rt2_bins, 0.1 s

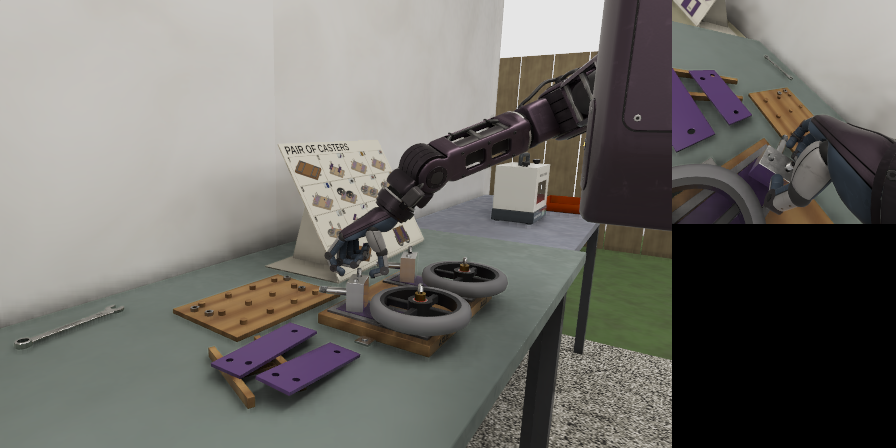R 447 -197 70, -7 16 -98, 95 31 -2, 25, tips 13 14 91, 14 65 91, 5 38 68, -8 34 55, -18 33 50. Base. Camera 84 406 307, 54 -81 -21, -83 -56 1

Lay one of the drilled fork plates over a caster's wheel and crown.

0 128 128 128 128 128 128 178 128 128 128 128 128 128 128 128 128 128 128 128 128 128 128 128 128 128
